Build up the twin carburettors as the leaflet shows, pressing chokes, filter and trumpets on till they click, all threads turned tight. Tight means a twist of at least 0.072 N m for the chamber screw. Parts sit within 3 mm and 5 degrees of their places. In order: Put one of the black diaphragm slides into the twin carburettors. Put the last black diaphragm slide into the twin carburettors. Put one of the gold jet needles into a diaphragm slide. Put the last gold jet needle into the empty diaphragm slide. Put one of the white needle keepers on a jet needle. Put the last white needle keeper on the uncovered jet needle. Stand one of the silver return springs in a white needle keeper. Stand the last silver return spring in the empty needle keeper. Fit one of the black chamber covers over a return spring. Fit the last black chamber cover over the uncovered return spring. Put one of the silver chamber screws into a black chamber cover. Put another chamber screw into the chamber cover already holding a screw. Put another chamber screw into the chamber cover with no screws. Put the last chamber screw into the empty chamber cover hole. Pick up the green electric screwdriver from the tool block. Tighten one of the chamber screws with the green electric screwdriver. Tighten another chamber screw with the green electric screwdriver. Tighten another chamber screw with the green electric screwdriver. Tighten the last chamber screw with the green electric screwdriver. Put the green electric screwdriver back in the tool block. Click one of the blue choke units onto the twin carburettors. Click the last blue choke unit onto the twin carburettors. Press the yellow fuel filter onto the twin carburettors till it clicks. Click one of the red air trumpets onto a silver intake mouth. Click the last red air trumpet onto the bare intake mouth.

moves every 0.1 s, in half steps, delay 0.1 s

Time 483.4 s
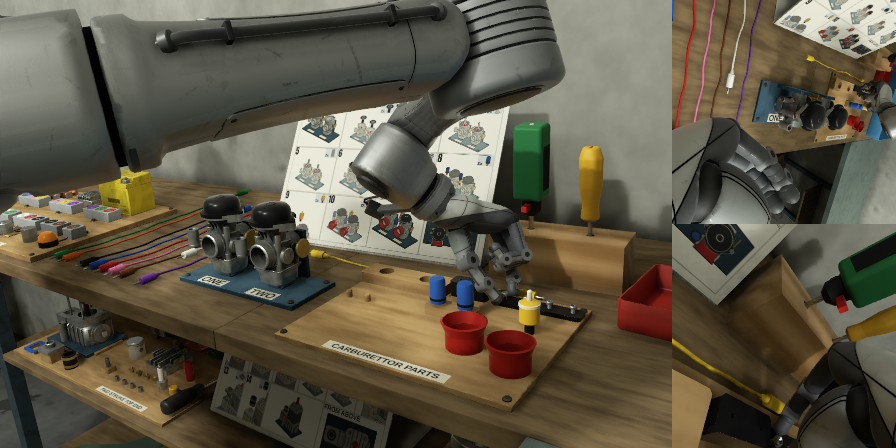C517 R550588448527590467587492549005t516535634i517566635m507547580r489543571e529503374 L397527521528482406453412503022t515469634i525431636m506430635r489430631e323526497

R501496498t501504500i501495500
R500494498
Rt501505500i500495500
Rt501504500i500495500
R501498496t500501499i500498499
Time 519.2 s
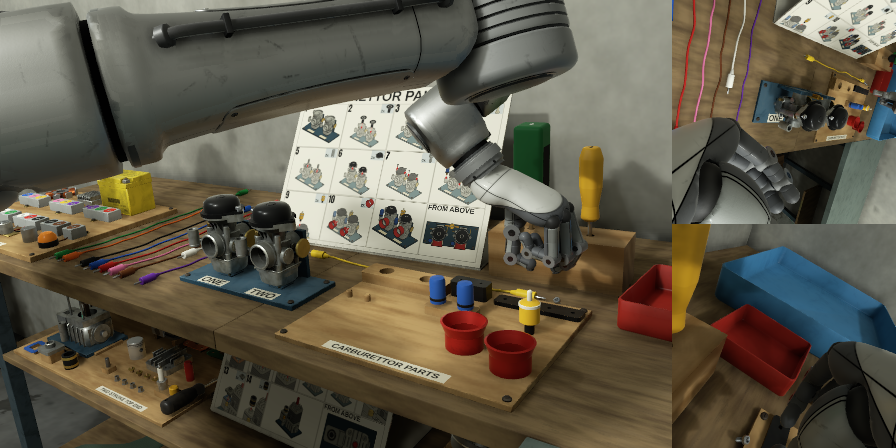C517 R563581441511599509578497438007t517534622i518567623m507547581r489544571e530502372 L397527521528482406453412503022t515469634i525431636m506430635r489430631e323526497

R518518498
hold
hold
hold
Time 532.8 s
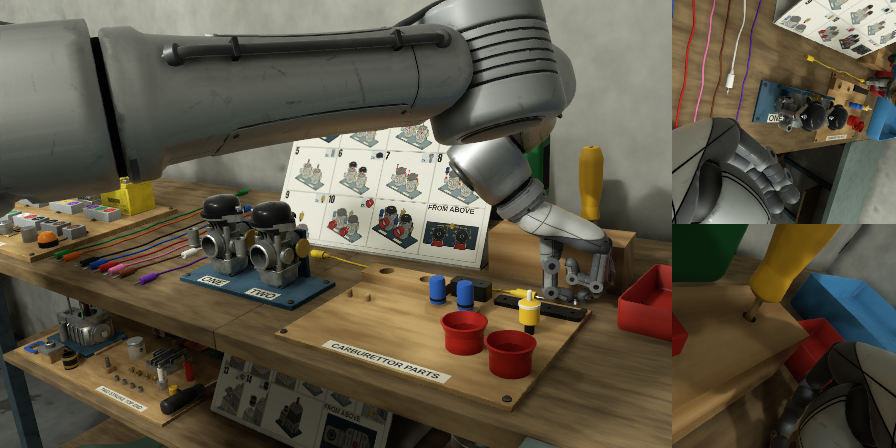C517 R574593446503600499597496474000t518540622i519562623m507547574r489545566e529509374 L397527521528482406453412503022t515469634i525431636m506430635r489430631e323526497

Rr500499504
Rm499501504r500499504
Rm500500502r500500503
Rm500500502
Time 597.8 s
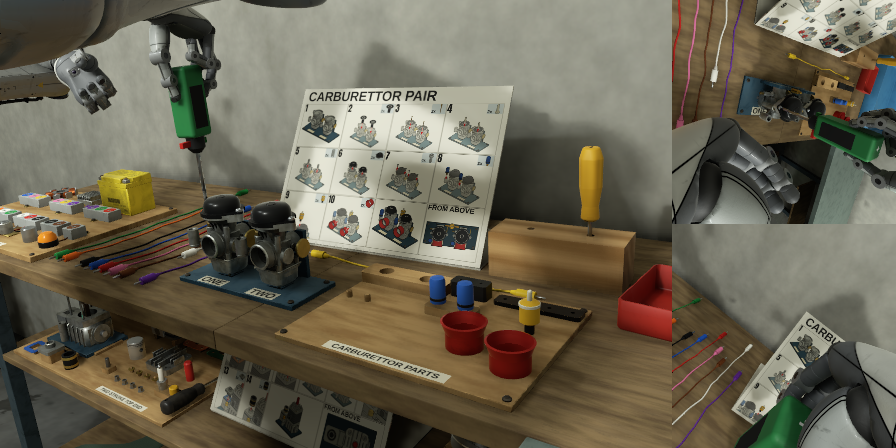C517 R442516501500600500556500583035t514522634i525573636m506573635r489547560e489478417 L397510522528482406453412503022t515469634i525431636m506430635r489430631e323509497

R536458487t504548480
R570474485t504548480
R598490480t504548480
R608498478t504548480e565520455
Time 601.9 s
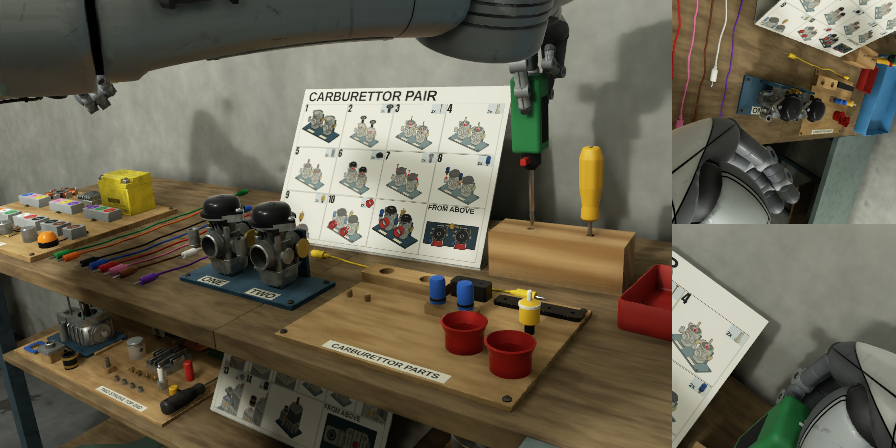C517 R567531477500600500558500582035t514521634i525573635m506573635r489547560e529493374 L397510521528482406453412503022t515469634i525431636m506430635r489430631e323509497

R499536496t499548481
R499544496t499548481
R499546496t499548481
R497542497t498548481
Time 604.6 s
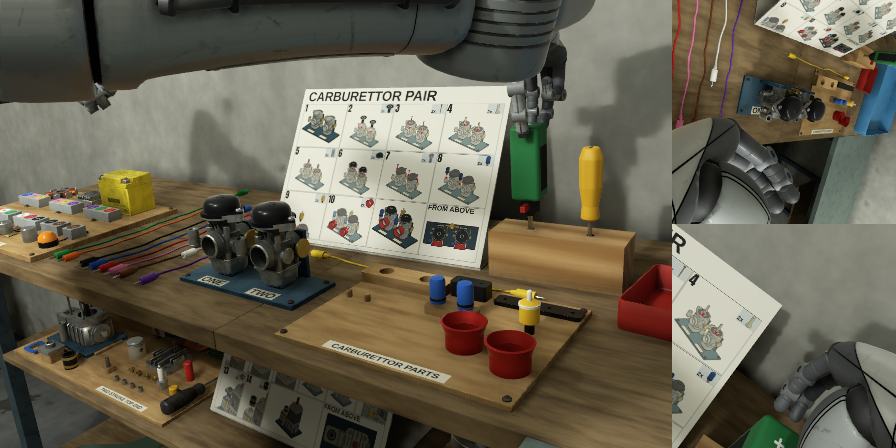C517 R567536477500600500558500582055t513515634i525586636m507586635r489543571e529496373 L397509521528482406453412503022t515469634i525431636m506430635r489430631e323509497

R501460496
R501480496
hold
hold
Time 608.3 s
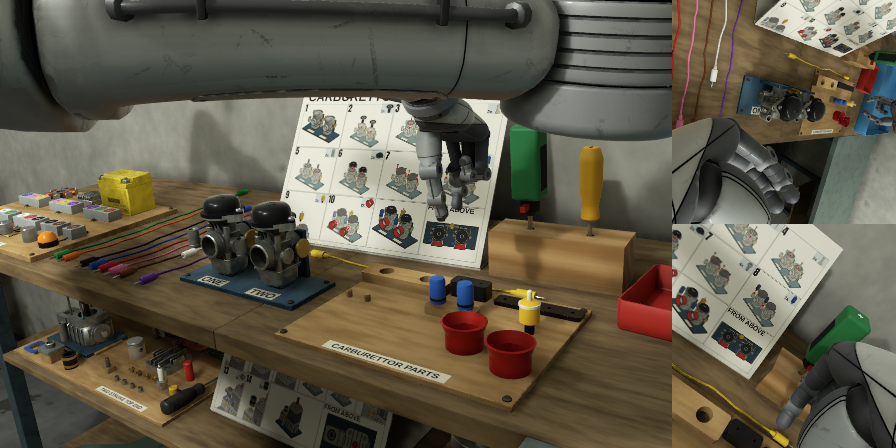C517 R531560444500600500561500580018t514525633i517572635m507547580r489543571e536506339 L398510521528482406453412503022t515469634i525431636m506430635r489430631e323509497

R485532498t502524494i503477493m500500497r500500497
R493514498t500500501i500501500m500499500r500500499
Rt499494502m500500501r500500501
Rt498488503i498515504m500500502r500500502
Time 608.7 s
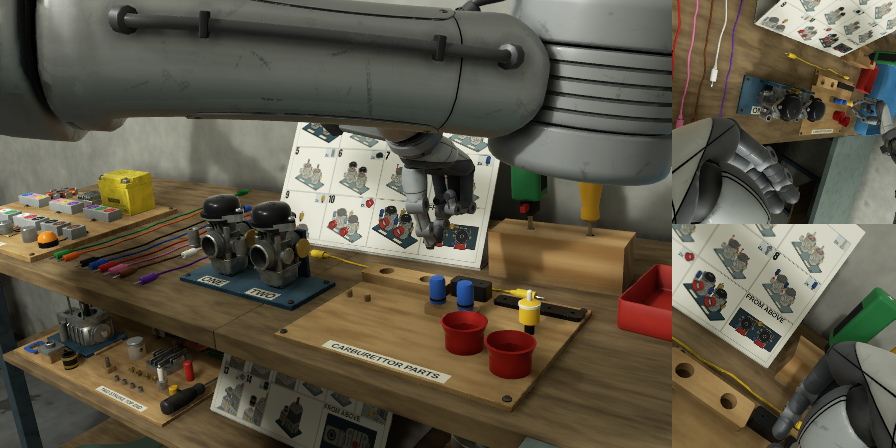C517 R528566444500600500561500579004t516535633i518564633m507547579r489543570e536509339 L398510521528482406453412503022t515469634i525431636m506430635r489430631e323509497

hold
hold
hold
R500496498
hold
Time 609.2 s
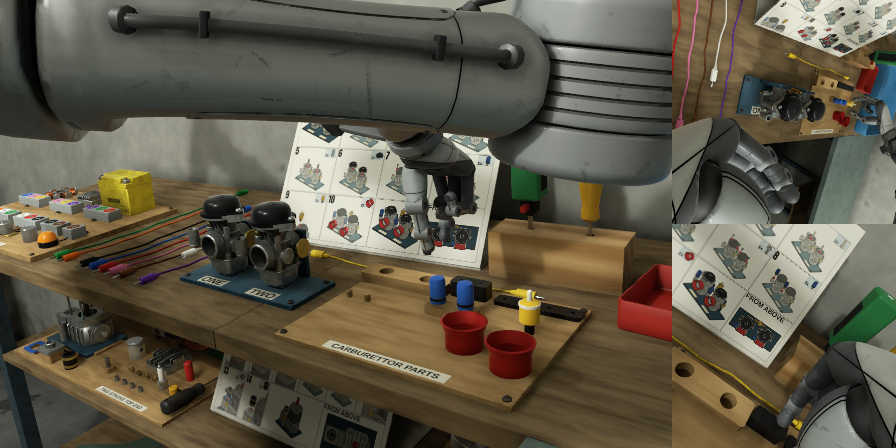C517 R528566444500600500561500579017t515527634i517574636m507547580r489543572e536509339 L397510521528482406453412503022t515469634i525431636m506430635r489430631e323509497

R500498498
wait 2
R501520498
R501542498500500502500
R501552498
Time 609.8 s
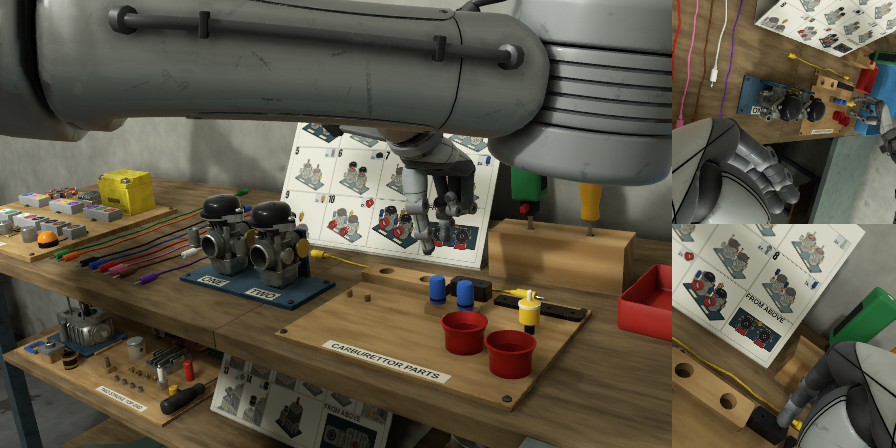C517 R528569444500600500561500579017t515527634i517574636m507547580r489543572e535511339 L397509521528482406453412503022t515469634i525431636m506430635r489430631e323509497

R500552498
R497544497
R500532498
R501516498
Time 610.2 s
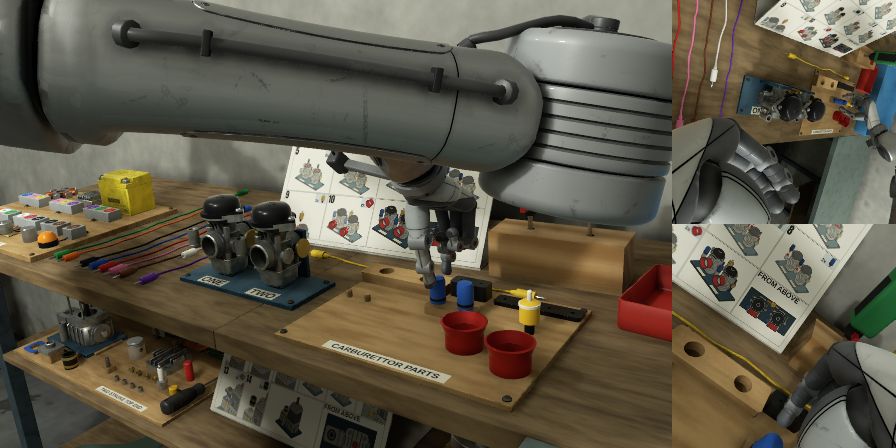C517 R528578444499600500561500579017t515527634i517574636m507547580r489543572e534515340 L398510521528482406453412503022t515469634i525431636m506430635r489430631e323509497

R500504498
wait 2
Rt501502500i500498500
Rt501506500i500495500
Ri500495500
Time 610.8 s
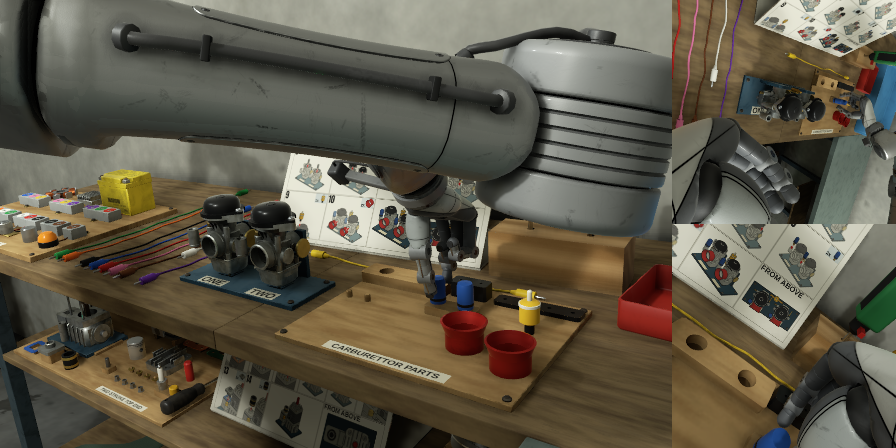C517 R528581444499600500561500579017t515528634i517574636m507547580r489543572e534516340 L397510521528482406453412503022t515469634i525431636m506430635r489430631e323509497

Rt501505500i500494500
Rt501504500i500494500
Rt500504500i500494500
Rt501506498i501493498r500500499
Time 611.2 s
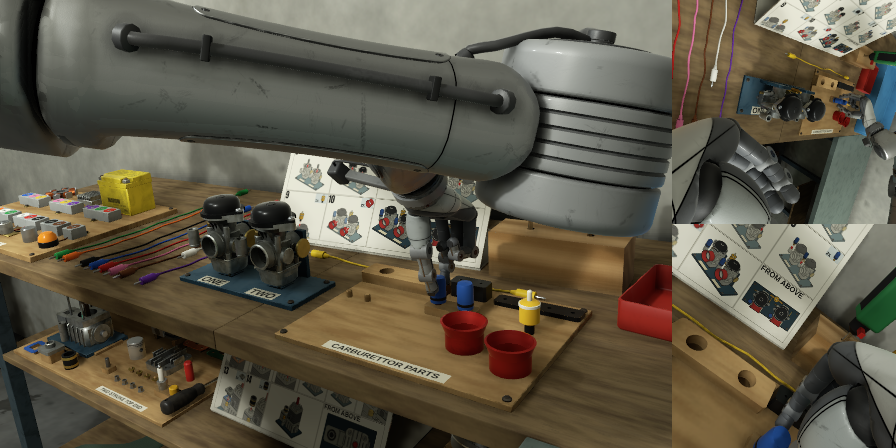C517 R528581444500600500561500579008t516533635i517567636m507547580r489543572e534516340 L397510521528482406453412503022t515469634i525431636m506430635r489430631e323509497

Rt502517494i503483493m500500497r500500497
R499500496t503528489i505473488
Rt503531487i505472487m500500496r500500497
Rt503531487i505472487m500500497r500500497
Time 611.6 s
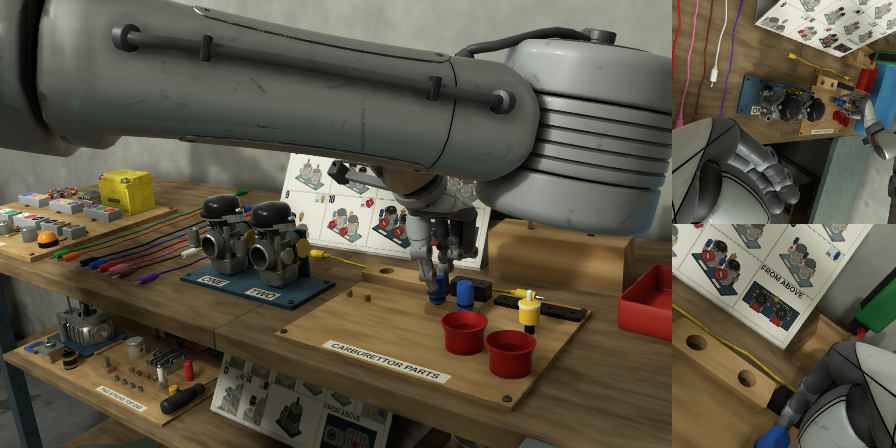C517 R528581444499600500561500579005t516535634i517565635m507547578r489544569e534516339 L398510521528482406453412503022t515469634i525431636m506430635r489430631e323509497

Rt503530488m500500497r500500497
Rt503529488i505471487m500500497r500500497
Rt503529488m500500497r500500497
Rt503530488m500500497r500501497
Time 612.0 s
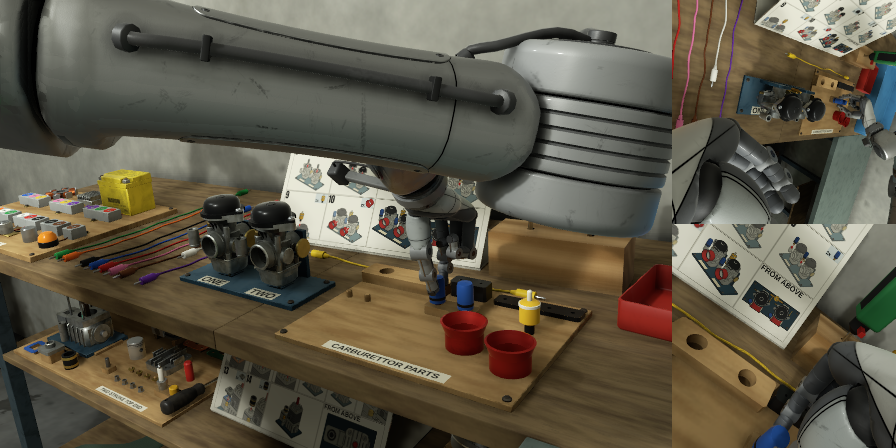C517 R528581444500600500561500579005t516535634i517565635m507548574r489544565e534516339 L398509521528482406453412503022t515469634i525431636m506430635r489430631e323509497

R500494498t503530488m500500497r500501497
R500474498t503530488m500500497
R496452499t503530488m500500497r500501498
R480432501500496500500t503530488m500500497
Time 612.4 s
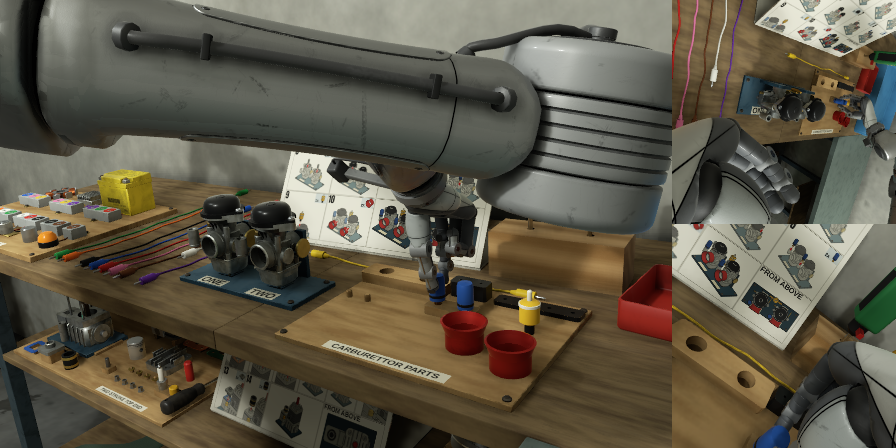C517 R528577444500600500561500579005t516535634i517565635m507548570r489545562e535513339 L398510521528482406453412503022t515469634i525431636m506430635r489430631e323509497

R458424504500492500500t503530488m500501498r499501499
R430438509500488500500t503530488r499501499
R409458514500484500500t503530488
R397472517500482500500t503530488
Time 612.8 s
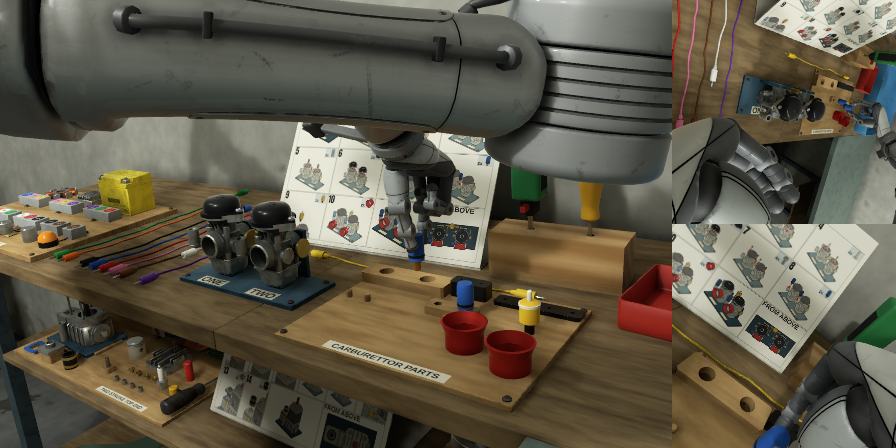C517 R517564446500600501555500583005t516535634i517565635m507549568r489546560e535509344 L397509521528482406453412503022t515469634i525431636m506430635r489430631e323509497

R399476517500480500500t503530488e489510554
R397474517500480500500t503530488e486508561
R399474517500482500500t503530488e485506563
R400476519500482500500t503530488e482504568
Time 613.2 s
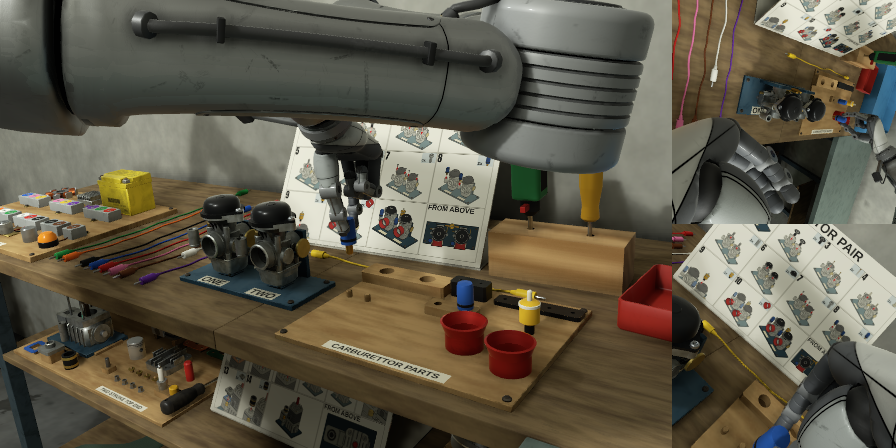C517 R495558451500600501543499590005t516535634i517565635m507549568r488546560e533510357 L397510521528482406453412503022t515469634i525431636m506430635r489430631e323509497

R399478523499480502500t503530488e477504574
R401482533499480502500t503530488e469506582
R405486542500480500500t503530488e465506583
R410490551500480500500t503530488e459506584
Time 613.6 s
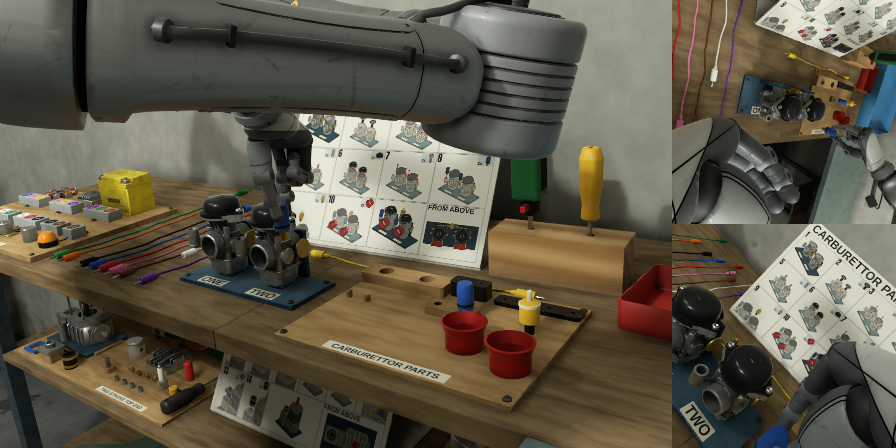C517 R476555456500600500532500595005t516535634i517565635m507549568r488546560e529510369 L397510521528482406453412503022t515469634i525431636m506430635r489430631e323509497

R415494556500480500500t503530488e454506581
R416496562502480501500t503530488e449506578
R419496563502482501500t503530488e444506575
R419498563502482500500t503530488e443504572
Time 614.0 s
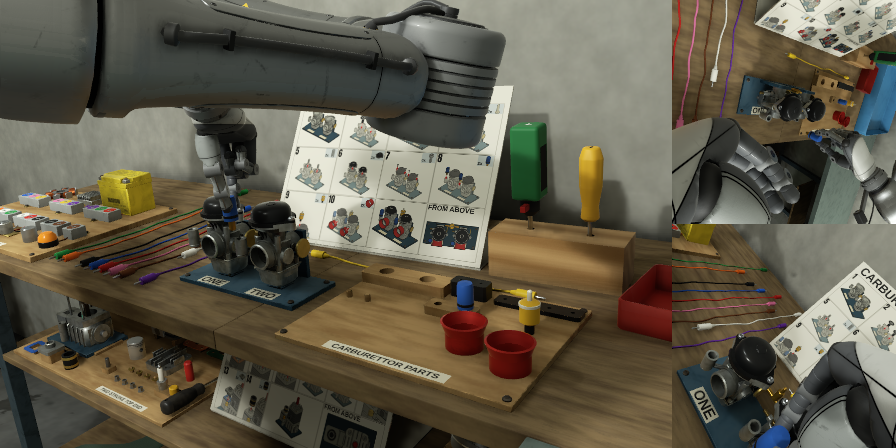C517 R455554471500600500515500599005t516535634i517565635m507549568r488546560e516511391 L397510521528482406453412503022t515469634i525431636m506430635r489430631e323509497

R422498567502480500500t503530488e439502569
R438498575502480501500t503530488e441502560
R458500578502482501500t502530488e445502551
R479514559502488501500t502530488
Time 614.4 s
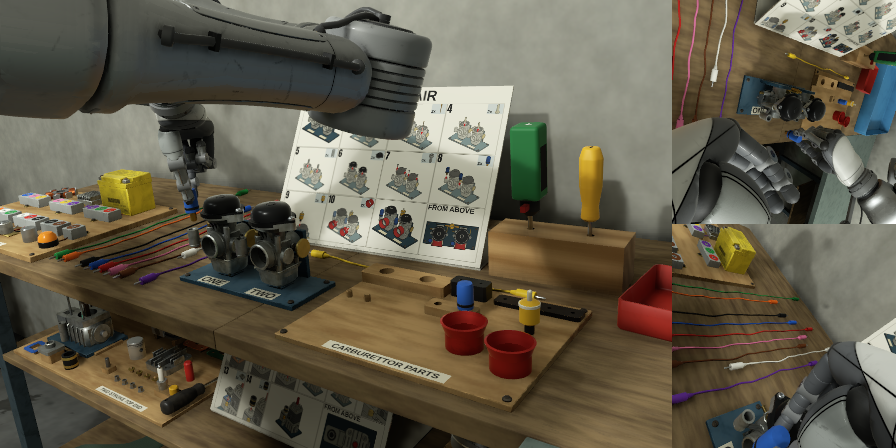C517 R441554485501600500502500600005t516535634i517565635m507549568r488546560e506510402 L397510521528482406453412503022t515469634i525431636m506430635r489430631e323509497

R494524532502494501500t502530488
R503520512t502530488
Rt502530488
R501498498t502530488
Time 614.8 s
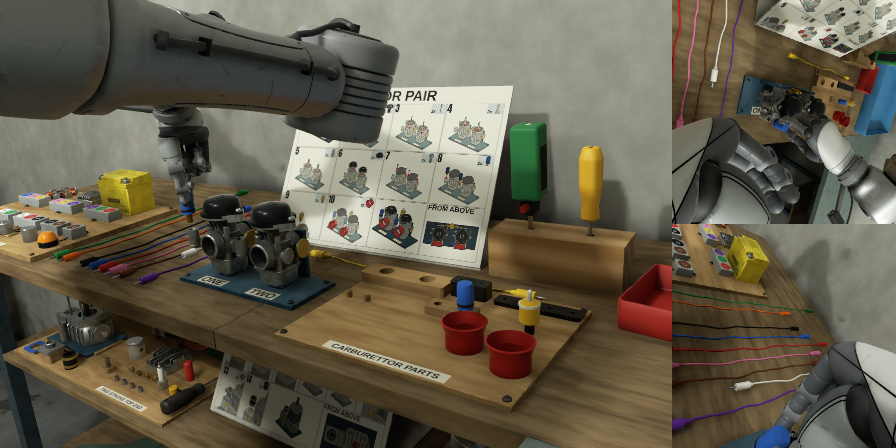C517 R438558494500600500496500600005t516535634i517565635m507549568r488546560e501512407 L398510521528482406453412503022t515469634i525431636m506430635r489430631e323509497

Rt502530488
Rt502530488
R503506495503500503500t502530488
R505514495505500505500t502530488
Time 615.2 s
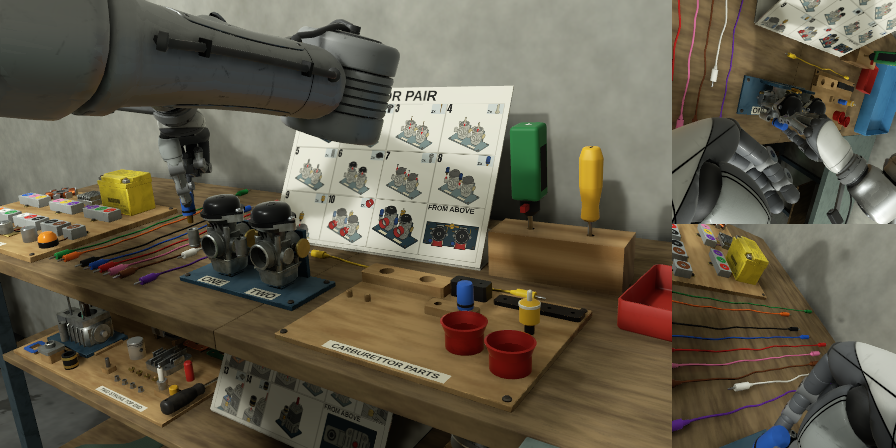C517 R437558494500600500497500600005t516535634i517565635m507549568r488546560e501513406 L397510521528482406453412503022t515469634i525431636m506430635r489430631e323509497

R505520495t502530488
R501522496t502530488
R499524496t502530488
R500524498t502530488
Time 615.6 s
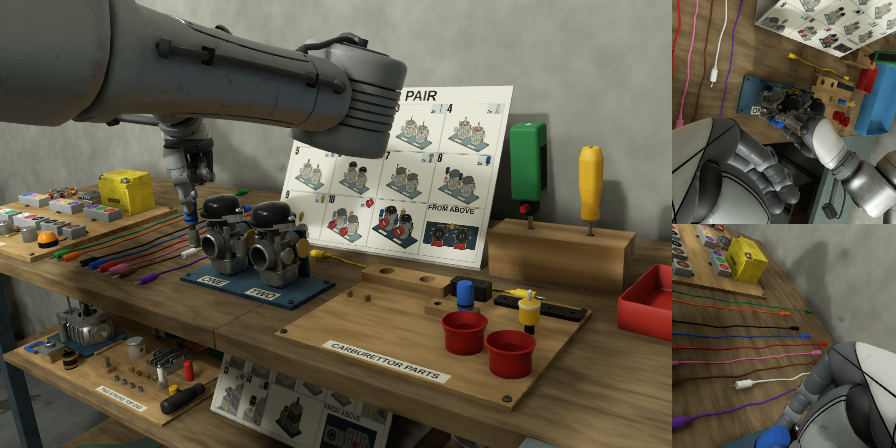C517 R438562494498600502497497600005t516535634i517565635m507549568r488546560e502516405 L398509521528482406453412503022t515469634i525431636m506430635r489430631e323509497

R500524498t502530488
R501528496t502529488
R501528498t503529488
Rt503529488
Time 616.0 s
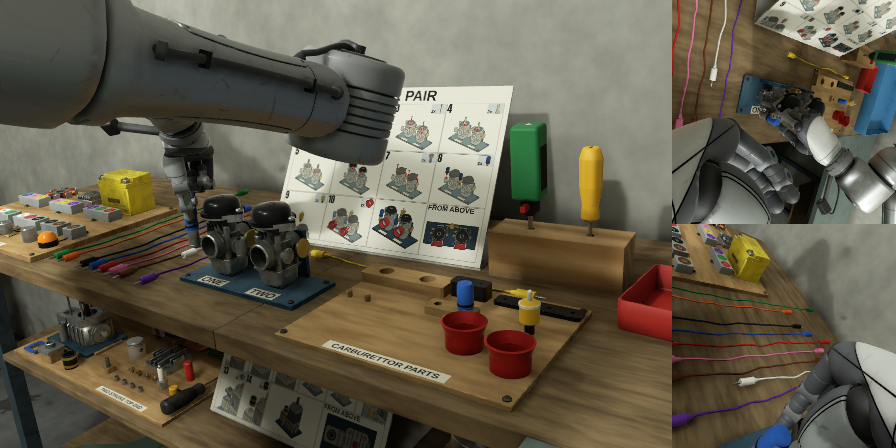C517 R438564494498600503497497600005t516536634i517565635m507549568r488546560e501517404 L397509521528482406453412503022t515469634i525431636m506430635r489430631e323509497

Rt503529488
Rt503529488
Rt503529488
R501516498t503529488
R501506498t503529488
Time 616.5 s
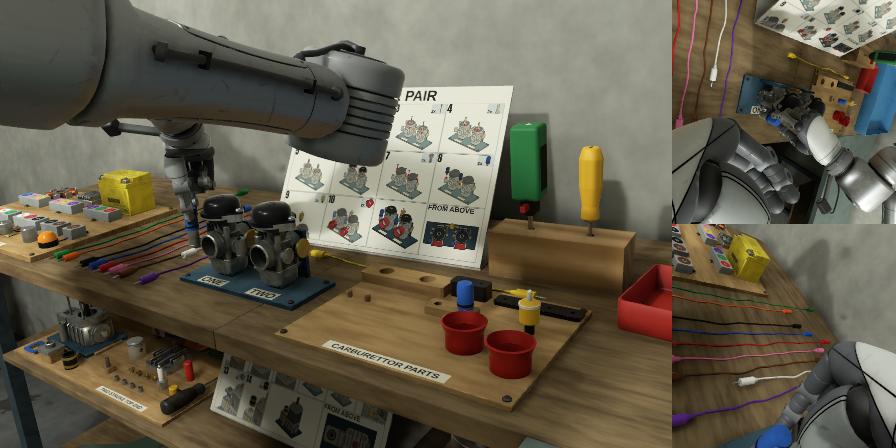C517 R438564494498600503497497600005t516535633i517565635m507549568r488546560e501517405 L397509521528482406453412503022t515469634i525431636m506430635r489430631e324509497

R500498498t503529488
R499492496t503530488
Rt503530488
Rt503530488
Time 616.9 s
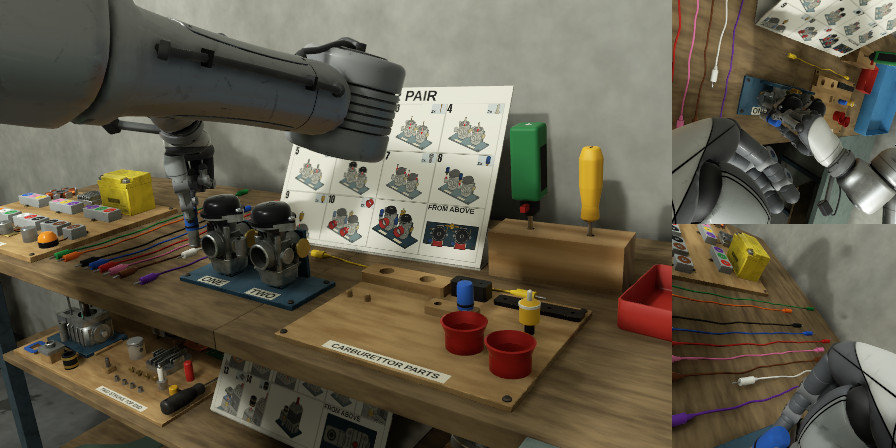C517 R438564494498600502497498600006t516534634i517565635m507549568r488546560e502516405 L397510522528482406453412503022t515469634i525431636m506430635r489430631e323509497

Rt503530488
Rt503530488
Rt502523492i504478491
Rt500508498i501492498
R500496498t500499500i500501500
hold
R501498496
Rt500500499i500501500
Rt500498500i500502500
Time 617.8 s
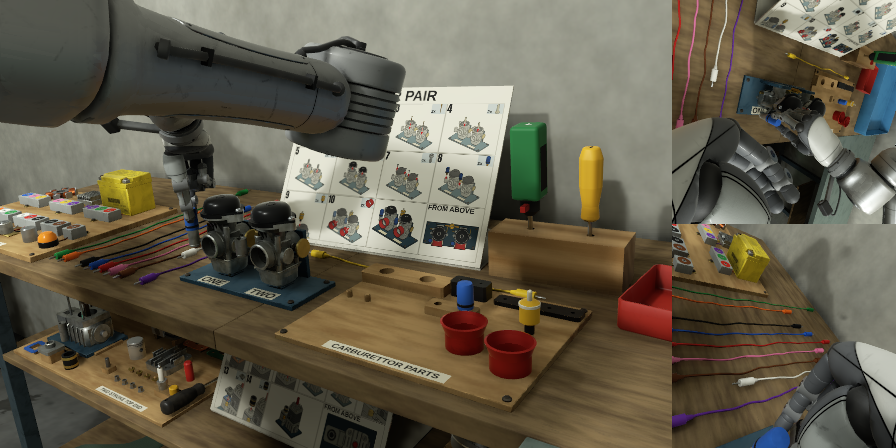C517 R438564494498600502497497600009t516532634i517567635m507549568r488546560e502516405 L397509521528482406453412503022t515469634i525431636m506430635r489430631e323509497

Rt499495500i499505500m500499503r500499503
Rt499496501m500498505r500499506
Rt500498500i500503500m500499508
Ri500501500m500500505r501499506
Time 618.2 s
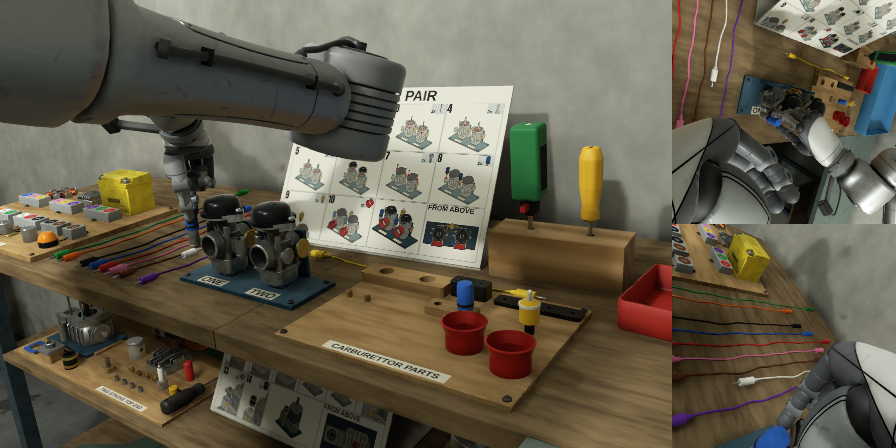C517 R438564494498600502497498600015t515528634i516572636m507547573r488545565e502516405 L397510521528482406453412503022t515469634i525431636m506430635r489430631e323509497

R500494498t500499500i500501500m500500503r501499505
R501476496i500501500m500500502r501499505e499498502
R508456492i500501500m500500502r500499503
R534452477500506500500m500500502
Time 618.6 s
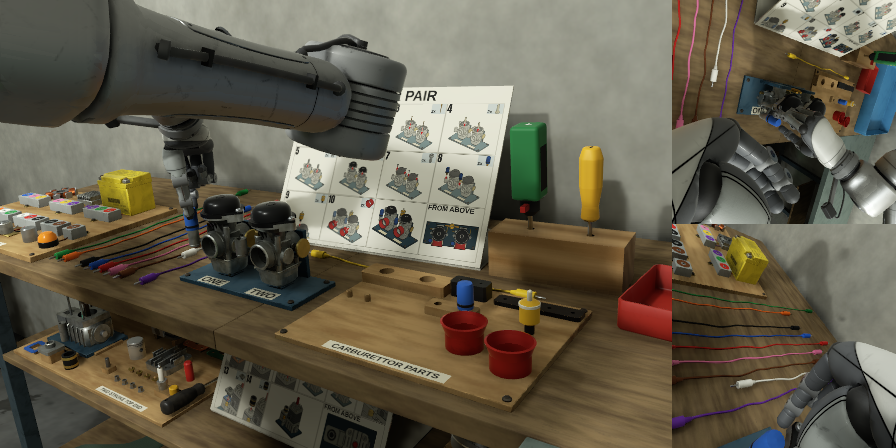C517 R439559493498600502497497600017t515527634i516574636m507547577r490544571e503515405 L397510521528482406453412503022t515469634i525431636m506430635r489430631e323509497

R561460464500512500500m500500502
R583478453498516500500m499500502
R590492447498518500500m499500502e554500441
R592498446498520500500e552504436
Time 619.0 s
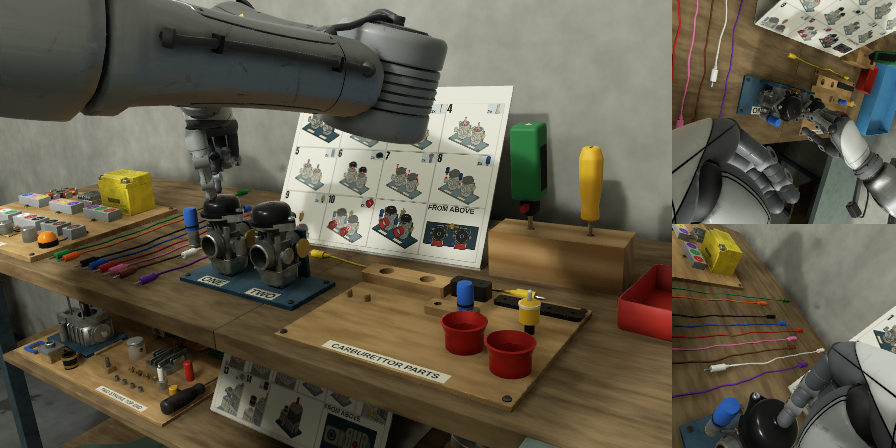C517 R452554486498600502506498600017t515527634i516574636m507547579r489543571e511511398 L397509521528482406453412503022t515469634i525431636m506430635r489430631e323509497

R592500446498518500500e548504435
R592498446498518499500
R591500445498518499500
R591502445498518499500
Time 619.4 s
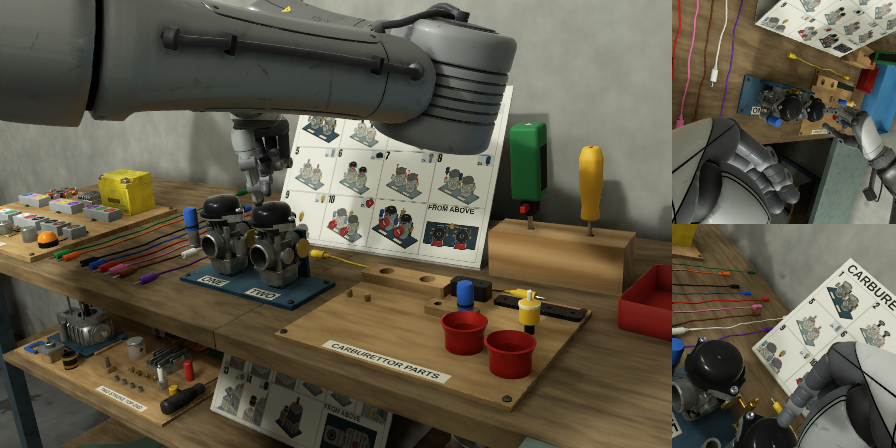C517 R474554473498600502521498598017t515527634i516574636m506547579r489543571e524511379 L397510521528482406453412503022t515469634i525431636m506430635r489430631e323509497

R592504446500520500500
R592506448500520500500
R592510446498518499500e526500430
R590516447498518499500e522506429
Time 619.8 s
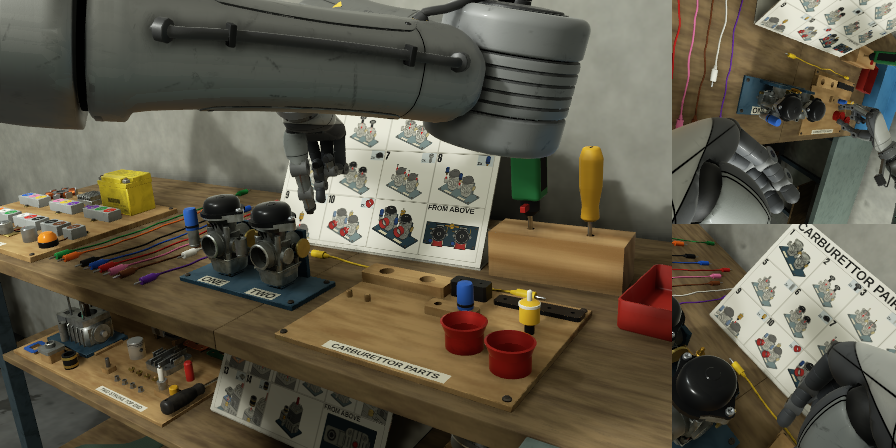C517 R494556462499600502535499594017t515527634i516574636m506547579r489543571e531510362 L397509521528482406453412503022t515469634i525431636m506430635r489430631e323509497

R590520447498518500500
R590520449498518500500
R590520449498518499500
R590522447500518498500
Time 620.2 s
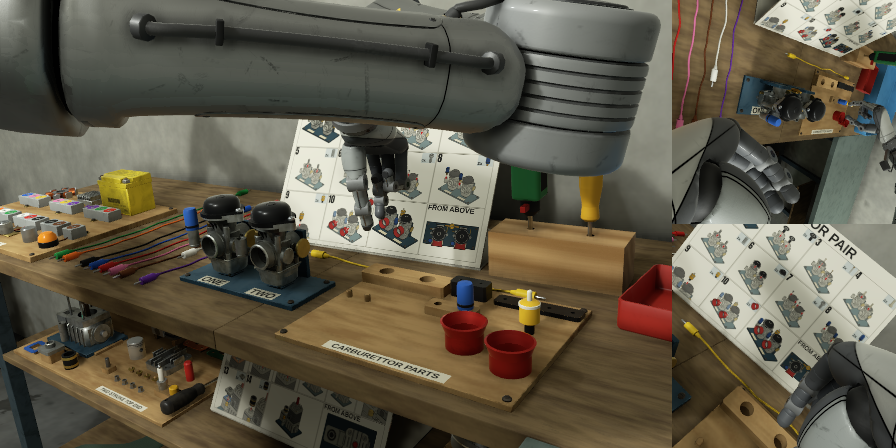C517 R514560451499600501547500588017t515527634i516574636m506547579r489543571e535509346 L397510521528482406453412503022t515469634i525431636m506430635r489430631e323509497

R588520447500518498500
R583520451500518500500
R576518457500516500500
R555512466500512498500
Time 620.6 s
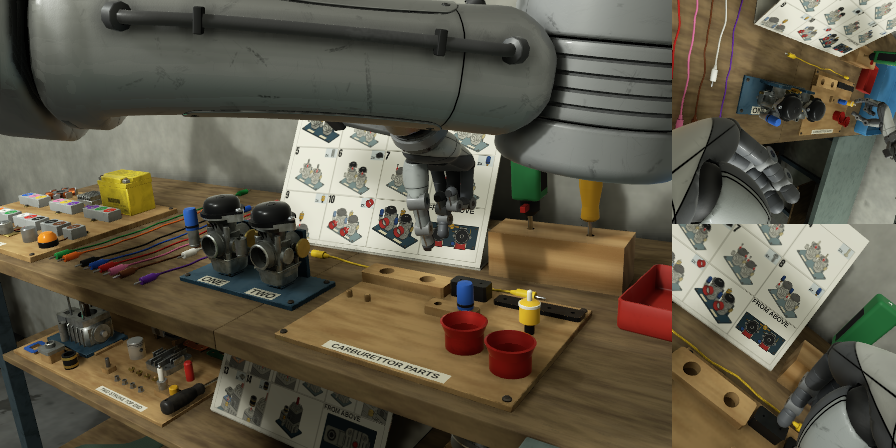C517 R531565441499600501558500581017t515527634i516574636m506547579r489543571e536507334 L398509521528482406453412503022t515469634i525431636m506430635r489430631e323509497

R534508477500508498500
R516502490
hold
R500498498500500500500
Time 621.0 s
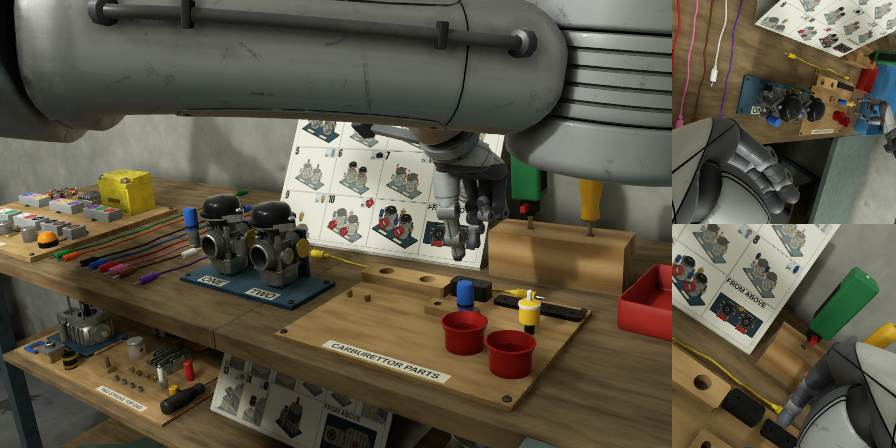C517 R536566438500600500561500579017t515527634i516574636m506547579r489543571e536507331 L398510521528482406453412503022t515469634i525431636m506430635r489430631e323509497

R498498499
hold
hold
hold
R498500499
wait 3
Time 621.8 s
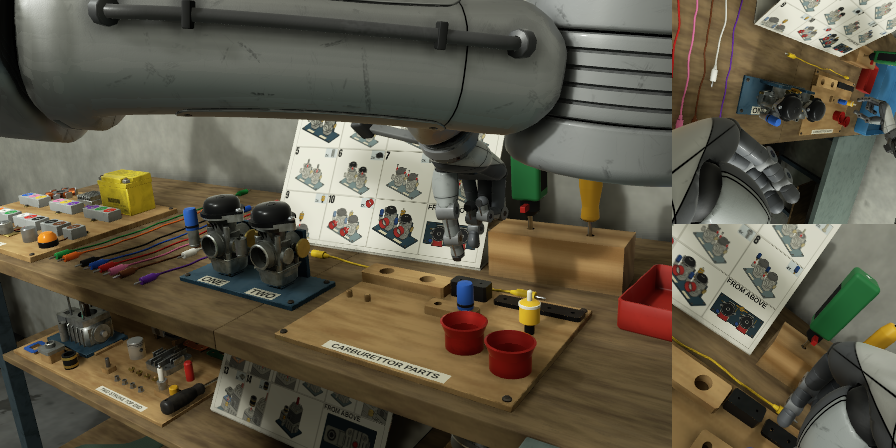C517 R536566438500600500561500579017t515527634i516574636m506547579r489543571e536507331 L398509521528482406453412503022t515469634i525431636m506430635r489430631e323509497

R500518498
R497538497
R497550497
R500550498
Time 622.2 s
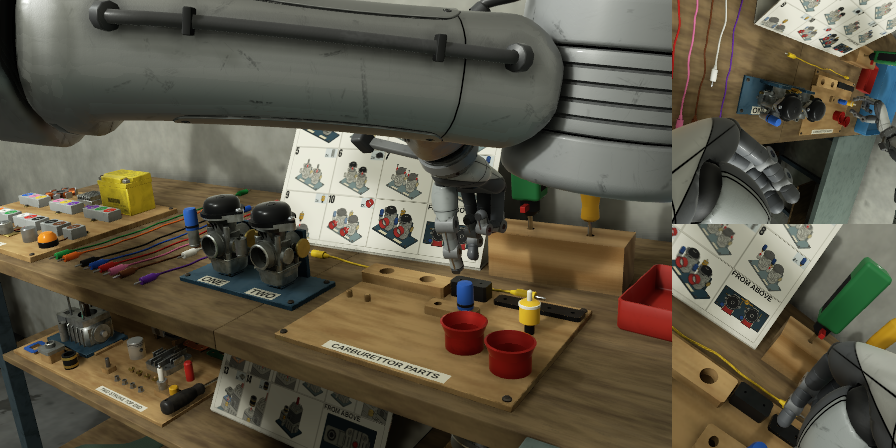C517 R536573438500600500561500579017t515527634i516574636m506547579r489543571e535510332 L397510521528482406453412503022t515469634i525431636m506430635r489430631e323509497

R500542498
R500532498
R500514498
hold
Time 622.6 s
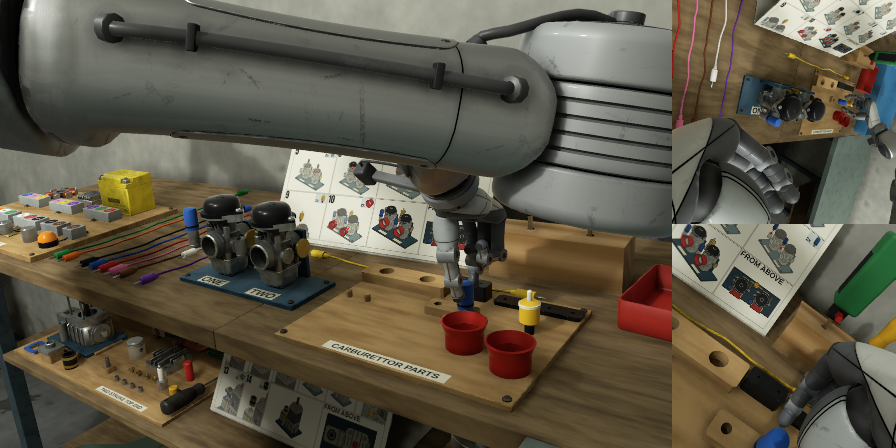C517 R536580438499600500561500579017t515527634i516574636m506547579r489543571e535514332 L398509521528482406453412503022t515469634i525431636m506430635r489430631e323509497

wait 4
R501498498
hold
hold
hold
Rt501503500i500496500
Rt501505500i500494500
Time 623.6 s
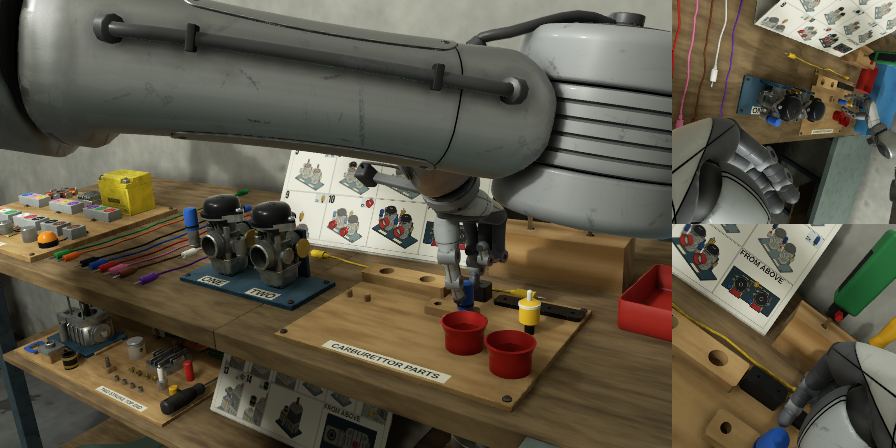C517 R536580438500600500561500579017t515527634i516574636m506547579r489543571e535514332 L398509521528482406453412503022t515469634i525431636m506430635r489430631e323509497

hold
Rt501504500i500494500
Rt500503500i500494500
Rt500503500i500494500
